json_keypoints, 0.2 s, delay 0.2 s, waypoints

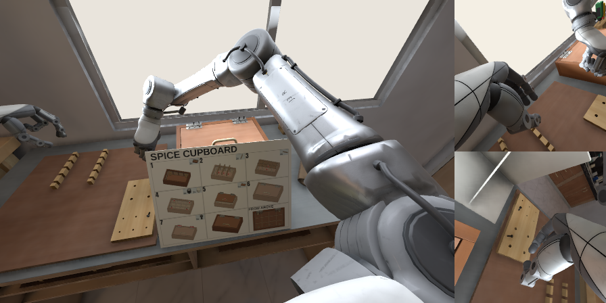R 695 -42 143, 32 18 -93, -78 60 -15, 7, tips 17 34 122, 18 67 124, 7 47 80, -11 43 71. L 763 194 261, 0 -29 -96, -66 71 -22, 24, tips 15 -30 134, 26 -70 135, 6 -70 136, -11 -44 71. Base. Head -30 41. Camera 130 -42 587, 65 -38 -66, -50 -87 0
{"right": {"points": [656.2, -63.3, 255.0, 705.1, -50.1, 145.4, 684.1, -34.0, 141.2], "thumb": [17.0, 34.2, 122.3], "index": [18.2, 67.5, 123.7], "middle": [6.8, 46.9, 80.1], "ring": [-10.8, 43.5, 71.0]}, "left": {"points": [762.7, 229.3, 375.9, 748.5, 209.9, 256.2, 777.9, 178.3, 266.1], "thumb": [15.2, -29.9, 133.8], "index": [26.1, -70.4, 135.5], "middle": [6.5, -70.3, 135.6], "ring": [-10.6, -43.7, 71.2]}, "base": [0.0, 0.0, 0.000], "head": [-0.525, 0.717]}

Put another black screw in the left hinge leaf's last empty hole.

{"right": {"points": [644.2, -26.7, 243.2, 676.7, -19.4, 127.1, 652.3, -9.7, 123.9], "thumb": [17.2, 34.0, 122.3], "index": [18.1, 66.9, 123.7], "middle": [6.9, 46.9, 79.8], "ring": [-10.9, 43.9, 70.4]}, "left": {"points": [762.7, 229.7, 375.8, 748.3, 210.6, 256.1, 778.1, 178.5, 266.1], "thumb": [14.9, -30.1, 133.8], "middle": [6.4, -70.9, 134.6], "ring": [-10.6, -43.8, 70.4]}, "base": [0.1, 0.2, 0.000]}
